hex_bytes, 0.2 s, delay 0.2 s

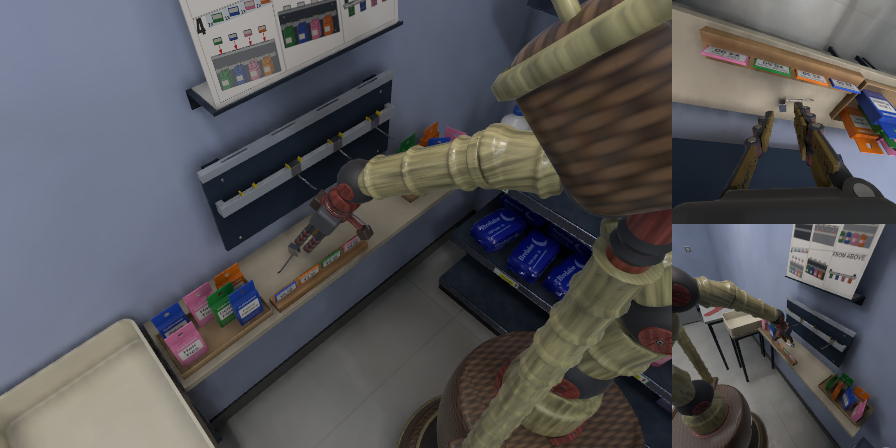R -89 827 654, -40 88 24, -51 0 -86, 33. Base. Camera 935, -3 77 64, 100 3 0

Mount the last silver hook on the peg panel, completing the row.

7E97EC90C7FC8027F8C0A800800800
